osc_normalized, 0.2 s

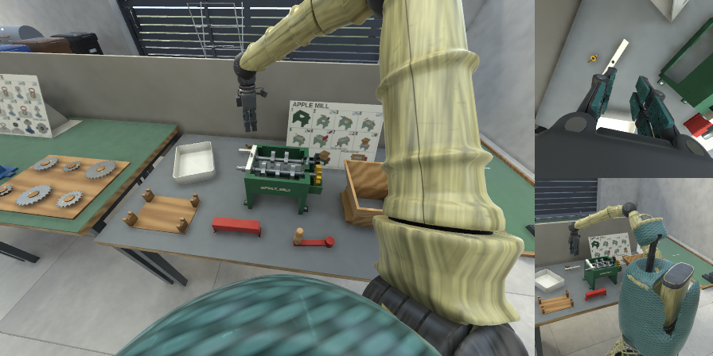R 844 -191 191, -1 0 -100, -99 12 1, 34. Base. Head -19 46. Camera 126 -26 601, 66 -23 -72, -32 -95 0

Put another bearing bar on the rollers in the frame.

[0.105, -0.026, -0.187, -0.001, -0.002, -0.209, 0.38, 0.000, 0.000, 0.000, 0.000, 0.000]
